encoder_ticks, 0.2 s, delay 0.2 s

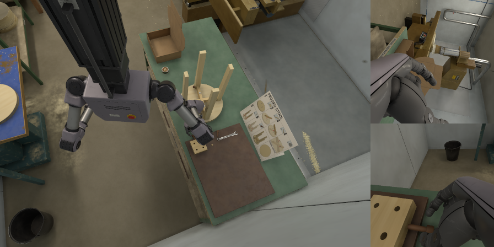R joints -43 42 119 58 -103 -75, 18 -409 906, -52 -39 -76, -35 91 -23, 15, tips 15 25 124, 22 67 125, 5 44 74, -11 40 66, -27 38 59. L joints -50 15 135 149 -25 -1, 270 111 1177, 42 -67 61, -89 -16 43, 40, tips 15 -9 125, 24 -84 126, 5 -43 74, -11 -40 66, -27 -37 59. Torso joints 609. Base. Camera -563 -298 2409, 40 -3 -92, 5 -100 5
1556,2524,3403,2703,873,1195,15,15,25,124,22,67,125,5,44,74,-11,40,66,-27,38,59,1481,2215,3586,3744,1764,2033,40,15,-9,125,24,-84,126,5,-43,74,-11,-40,66,-27,-37,59,609,0,0,2048

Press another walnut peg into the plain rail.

1617,2423,3314,2600,823,1118,15,15,25,124,22,68,125,5,44,74,-12,40,67,-27,38,59,1480,2215,3586,3742,1763,2034,40,15,-9,125,24,-84,126,5,-43,74,-12,-40,65,-27,-37,60,609,0,0,2048
